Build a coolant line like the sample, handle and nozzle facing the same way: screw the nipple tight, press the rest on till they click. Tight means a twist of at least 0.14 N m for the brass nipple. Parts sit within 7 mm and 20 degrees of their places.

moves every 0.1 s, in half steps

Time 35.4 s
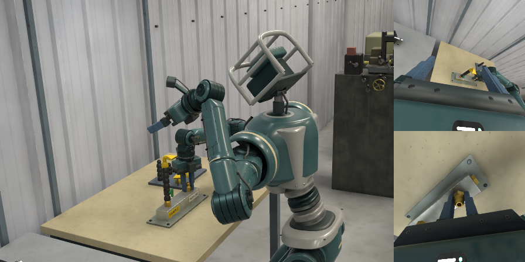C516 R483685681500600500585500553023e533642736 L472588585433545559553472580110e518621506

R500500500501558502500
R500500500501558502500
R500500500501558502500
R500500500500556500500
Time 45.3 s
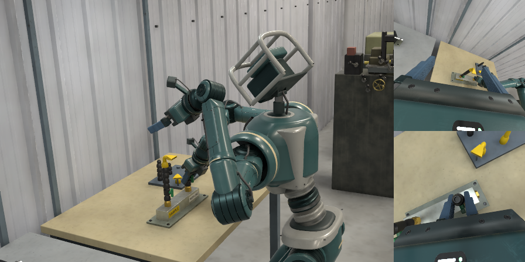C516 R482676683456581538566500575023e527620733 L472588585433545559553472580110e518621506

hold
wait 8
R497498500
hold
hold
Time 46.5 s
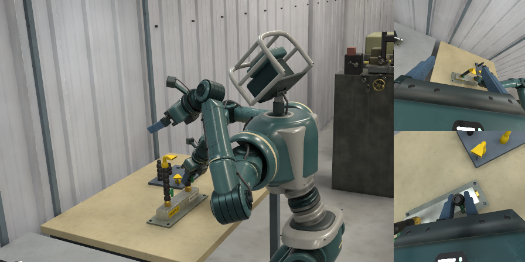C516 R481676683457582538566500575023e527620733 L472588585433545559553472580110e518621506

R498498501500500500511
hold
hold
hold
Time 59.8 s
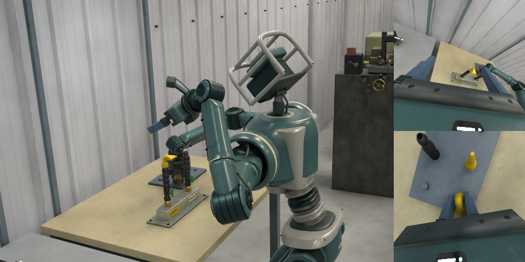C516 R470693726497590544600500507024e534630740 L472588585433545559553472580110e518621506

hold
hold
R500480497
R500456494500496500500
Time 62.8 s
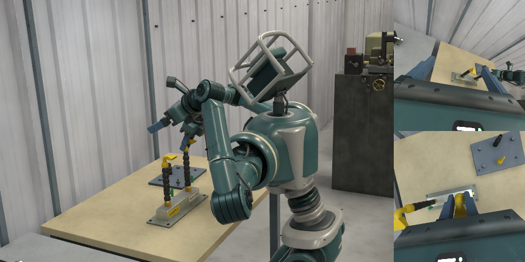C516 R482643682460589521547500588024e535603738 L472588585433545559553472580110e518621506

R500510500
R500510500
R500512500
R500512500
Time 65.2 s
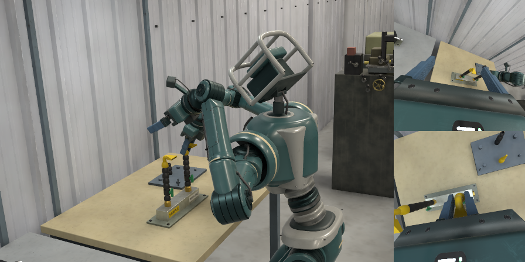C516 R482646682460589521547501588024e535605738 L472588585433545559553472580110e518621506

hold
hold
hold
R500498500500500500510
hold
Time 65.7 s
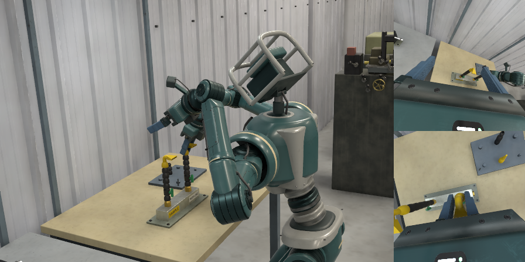C516 R482646682460589521547500588030e535605738 L472588585433545559553472580110e518621506

hold
hold
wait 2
R507484496500500500526
R516464491
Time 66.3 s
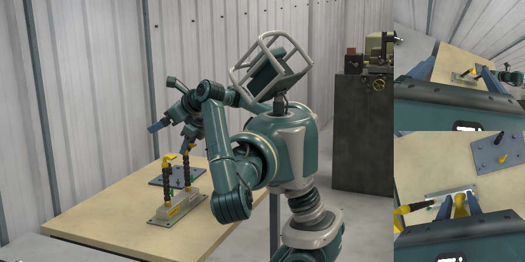C516 R482646682460589521547500588035e535605738 L472588585433545559553472580110e518621506

R524438485e511450491
R530420483e520428486
R534408482e530416483
R534406482e534420482
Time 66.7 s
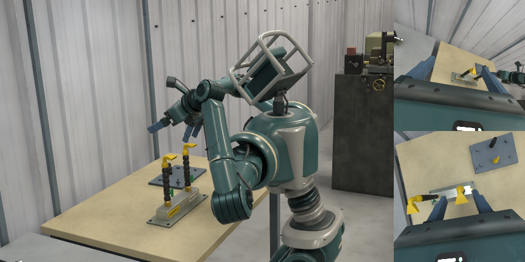C516 R489629679460589521547500588060e539591735 L472588585433545559553472580110e518621506

R528418484e533432480
R524434488e533442483
R515454493e525460486
R509468495e515476493
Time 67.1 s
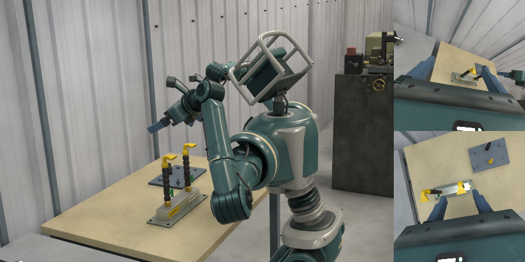C516 R494615676460589521547500588060e545579732 L472588585433545559553472580110e518621506

R503486497
R502494499
hold
hold
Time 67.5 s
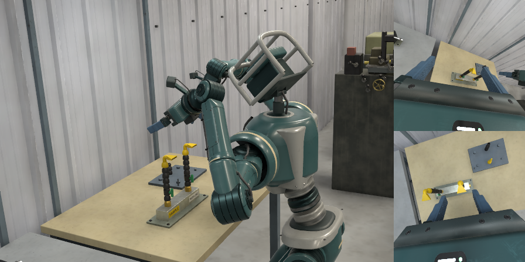C516 R494613675460589521547500588060e546578731 L472588585433545559553472580110e518621506

hold
hold
hold
hold
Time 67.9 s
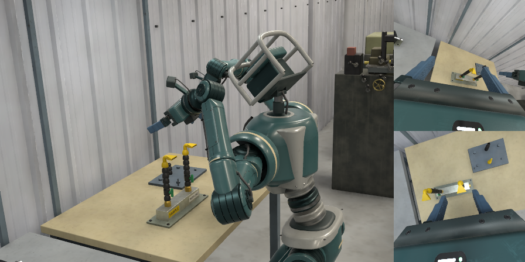C516 R494613675460589521547500588060e546578731 L472588585433545559553472580110e518621506

hold
hold
hold
hold
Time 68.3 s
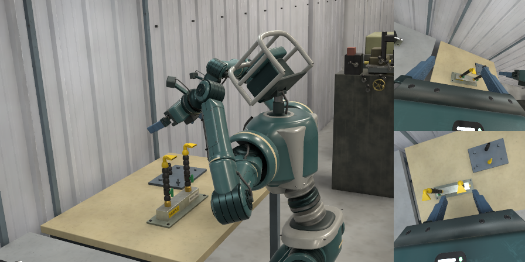C516 R494613675460589521547500588060e546578731 L472588585433545559553472580110e518621506

done
